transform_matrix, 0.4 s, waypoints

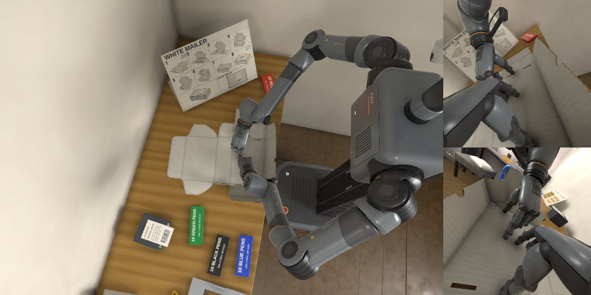R 472 -53 17, 1 2 -100, 24 97 2, 59, tips 16 -6 123, 28 95 126, 6 44 73, -13 41 66. L 428 51 16, -1 -2 -100, -37 93 -1, 61, tips 17 7 124, 28 -97 126, 6 -44 75, -13 -41 66. Base. Camera 487 405 1309, 6 -33 -94, -99 -15 -1
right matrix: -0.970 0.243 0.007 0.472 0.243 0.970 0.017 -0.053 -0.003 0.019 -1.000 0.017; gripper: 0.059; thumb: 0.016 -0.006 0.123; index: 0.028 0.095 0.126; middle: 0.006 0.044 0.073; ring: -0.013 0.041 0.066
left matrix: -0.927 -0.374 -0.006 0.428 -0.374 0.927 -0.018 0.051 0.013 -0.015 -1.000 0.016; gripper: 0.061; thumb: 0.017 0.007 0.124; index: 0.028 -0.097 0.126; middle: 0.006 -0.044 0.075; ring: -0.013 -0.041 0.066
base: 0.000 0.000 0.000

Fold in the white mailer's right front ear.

right matrix: -0.969 0.246 -0.003 0.469 0.246 0.969 0.000 -0.065 0.003 -0.001 -1.000 0.032; gripper: 0.028; thumb: 0.018 0.022 0.124; index: 0.027 0.074 0.126; middle: 0.006 0.044 0.071; ring: -0.013 0.041 0.064
left matrix: -0.925 -0.379 -0.010 0.430 -0.379 0.925 -0.001 0.053 0.010 0.003 -1.000 0.000; gripper: 0.045; thumb: 0.017 -0.018 0.125; index: 0.027 -0.077 0.127; middle: 0.006 -0.044 0.069; ring: -0.013 -0.041 0.061
